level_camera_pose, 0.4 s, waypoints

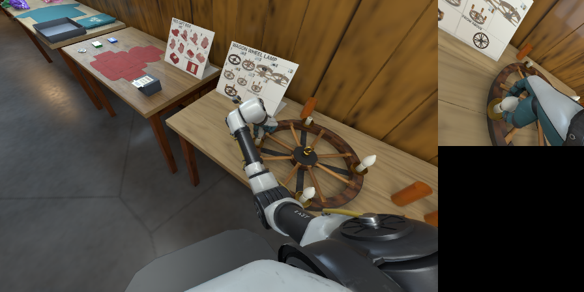R 185 587 541, -1 100 0, 78 0 62, 27, tips 15 25 124, 23 67 125, 7 66 125, -10 43 56, -22 42 51. Base. Camera 1503, 0 78 62, 100 0 0
R546647385499600500578500562027t500500500i500500500m500500500r500500500l500500500 B500500500

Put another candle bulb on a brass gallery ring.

R547647385500600501598500483012t501512498i499493498m500496499r500501500l501499501
